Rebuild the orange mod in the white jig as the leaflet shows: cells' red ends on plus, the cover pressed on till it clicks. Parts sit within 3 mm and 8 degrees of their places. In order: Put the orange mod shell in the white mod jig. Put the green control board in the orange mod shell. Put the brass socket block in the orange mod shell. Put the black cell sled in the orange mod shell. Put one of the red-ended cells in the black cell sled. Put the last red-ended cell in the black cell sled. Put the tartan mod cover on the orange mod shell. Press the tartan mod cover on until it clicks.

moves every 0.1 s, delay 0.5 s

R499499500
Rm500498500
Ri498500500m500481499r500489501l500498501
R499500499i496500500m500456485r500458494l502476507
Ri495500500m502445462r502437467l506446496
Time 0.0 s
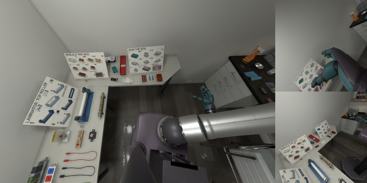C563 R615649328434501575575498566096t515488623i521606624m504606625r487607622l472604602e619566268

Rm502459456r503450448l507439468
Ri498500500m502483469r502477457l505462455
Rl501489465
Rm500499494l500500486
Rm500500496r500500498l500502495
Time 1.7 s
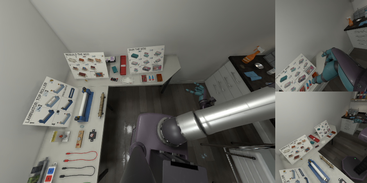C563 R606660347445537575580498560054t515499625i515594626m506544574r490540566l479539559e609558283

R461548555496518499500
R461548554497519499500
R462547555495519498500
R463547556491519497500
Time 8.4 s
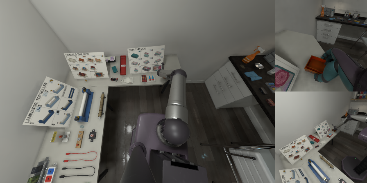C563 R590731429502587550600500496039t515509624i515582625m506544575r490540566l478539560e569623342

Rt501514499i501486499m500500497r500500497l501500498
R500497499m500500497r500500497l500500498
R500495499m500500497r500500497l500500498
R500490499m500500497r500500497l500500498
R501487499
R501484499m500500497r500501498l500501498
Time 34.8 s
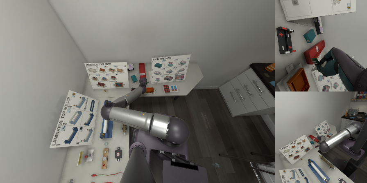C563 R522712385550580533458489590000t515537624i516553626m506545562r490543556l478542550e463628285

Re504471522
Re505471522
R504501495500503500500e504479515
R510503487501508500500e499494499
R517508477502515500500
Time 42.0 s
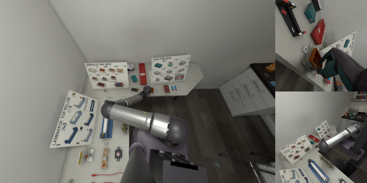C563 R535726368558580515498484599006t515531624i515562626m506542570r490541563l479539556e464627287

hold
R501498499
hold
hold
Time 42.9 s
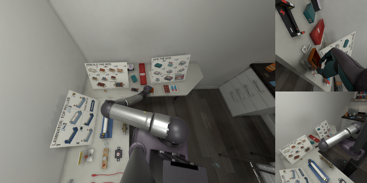C563 R535725368558580515498484599006t515532624i516561626m506544574r490541566l479539559e464626287

hold
R493491499500499505500
R483485499499499511500
R468481500499498520500
R456483500499498527500t500496500i499505500
R445486501500497533500
R438489501500497537500
R434491501500497540500
R432493501500498541500
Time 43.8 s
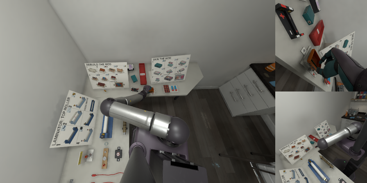C563 R532722368553583515498484599006t515532624i516561626m506544574r490541566l479539559e465613295

R431495502500499541500e547481541
R431496502501499541500e541496536
R430498502501500541500e534509532
R430499502502501541500
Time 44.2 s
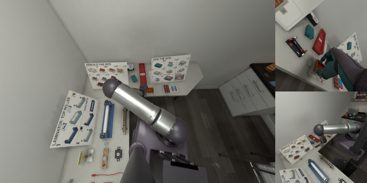C563 R513719368521597515501484599012t514528624i515566626m507544574r490541566l479539559e478591312

R429500502502502541500
R428502503502504540500
R425502503502506538500
R423502504501510533500e494542503
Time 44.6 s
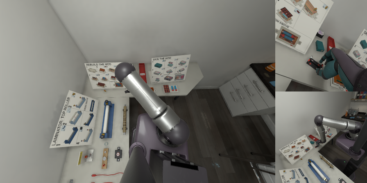C563 R489717369477596516506485599012t514528624i515566626m507544574r490541566l479539559e492587324

R420501503499514520500
R419500502495517506500
R423500498491517492500e465500472
R428500494488516482500e470501475
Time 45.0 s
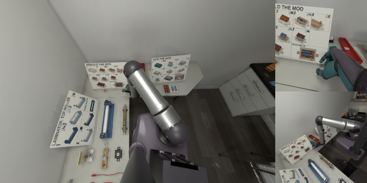C563 R464717370438577519515488598012t514528624i515566626m507544574r490541566l479539559e498597331

R436503492486513479500e476508479
R443507491486510479500e479519481
R458511492488507483500e481526484
R472511493492504488500
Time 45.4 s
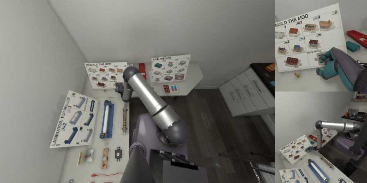C563 R435717372429565529534495594012t514528624i515566626m507544574r490541566l479539559e490604326

R487509495495502493500
R495506497
R498503499
hold
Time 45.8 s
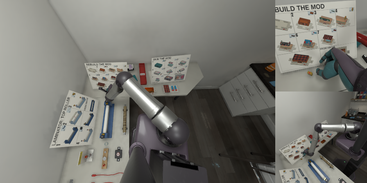C563 R418719371448581528545498589012t514528624i515566626m507544574r490541566l479539559e483608320

hold
hold
hold
hold
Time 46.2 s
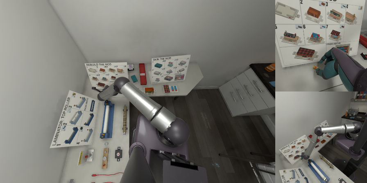C563 R413723369455586524547500588012t514528624i515566626m507544574r490541566l479539559e481613318

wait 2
R500503501
R499508503500500499500
R497514504
R495517504
R494516503
R494513503
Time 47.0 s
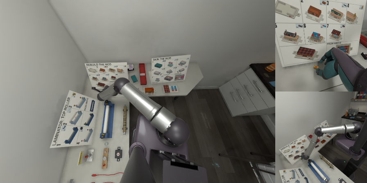C563 R412723369455586524547500588012t514528624i515566626m507544574r490541566l479539559e481614318

R496508502
R498505501
R499502500
R500501499
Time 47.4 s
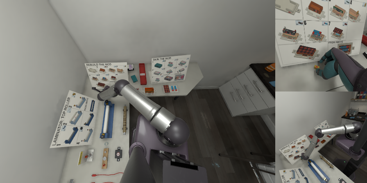C563 R411729371456587524547500588012t514528624i515566626m507544574r490541566l479539559e480621317

hold
Rt501505500i501494500
hold
Ri501493500
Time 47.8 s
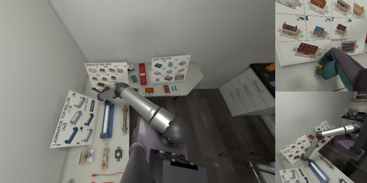C563 R410731372456587524547500588012t514528624i515566626m507544574r490541566l479539559e480625316

Rt500504500i501493500
Ri501494500
Rt500504500i501493499
Rt500501500i500496499
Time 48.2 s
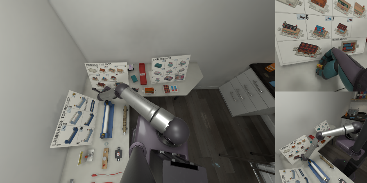C563 R409732372456587524547500588008t515530624i515563626m507544574r490541566l479539559e480625316

Rt501506498i501493497m500500498r500500499l500500499
Rt501511496i502489495m500500497r500500497l501500497
Rt501512496i502489496m500500497
Rt501512496m500500497r500500497l501501497
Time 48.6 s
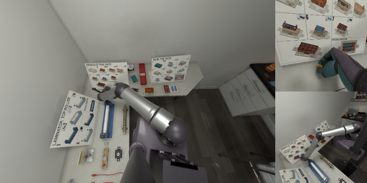C563 R409731372456587524547500588001t515534624i516556626m506544574r490541566l479539559e480625316

Rm500500497r500500497l501501497
R501498499i502488496m500500497
R501496499t502510497m500500497r500500497l500500498
R501494499
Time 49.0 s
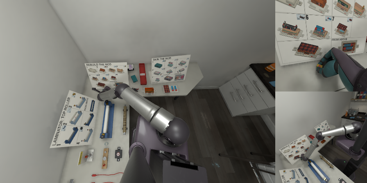C563 R409732372456587524547500588000t515534624i517554625m506544572r490541564l479539557e480625316

R501490499m500500497r500501497l500500498
R501487499
R501485498m500500497l500501499
R501485498m500501498r499501499l500501499
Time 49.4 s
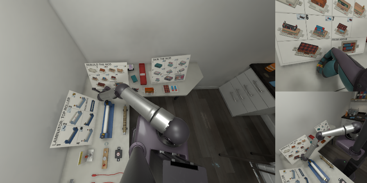C563 R409731372456587524547500588000t515535624i517555626m507544568r490540560l479540554e480625316

R501486499
R501490499
R501493499m500500499r500501499l500501499
hold
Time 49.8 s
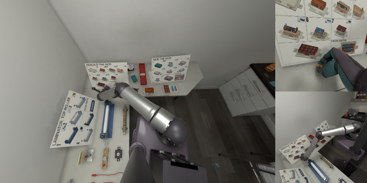C563 R409729372456587524547500588000t515535624i517555626m507544565r490541557l479540552e480621317

R501497499
R501498499
hold
hold
